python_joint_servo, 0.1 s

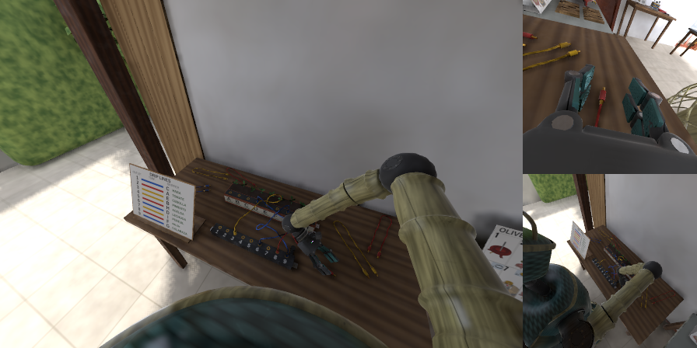R joints 94 -2 33 96 -67 -97 14, 521 -118 60, -33 -86 -39, -94 35 1, 60. Torso joints 804. Base. Head 23 42. Camera 128 33 860, 69 29 -67, 39 -92 0
arm.servo_j([1.633, -0.032, 0.582, 1.668, -1.167, -1.687, 0.250])
arm.gripper.move(0.060)
torso.move(0.804)
base.move(0.000, 0.000, 0.000)
head.move(0.399, 0.727)

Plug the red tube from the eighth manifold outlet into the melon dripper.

arm.servo_j([1.629, -0.028, 0.587, 1.670, -1.177, -1.692, 0.255])
